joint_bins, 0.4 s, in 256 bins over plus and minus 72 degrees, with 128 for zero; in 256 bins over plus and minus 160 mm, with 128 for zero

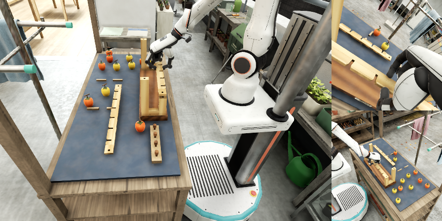R joints 51 -4 139 50 37 -105, 408 -244 963, 1 0 -100, 100 -6 1, 16, tips 24 41 155, 25 92 156, 9 64 89, -15 61 79, -31 60 72. Torso joints 541. Base. Camera 536 713 1484, -14 -75 -64, -99 14 6

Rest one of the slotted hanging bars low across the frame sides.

129 132 129 135 128 119 2 128 128 128 128 128 128 128 128 128 128 128 128 128 128 128 128 128 128 128
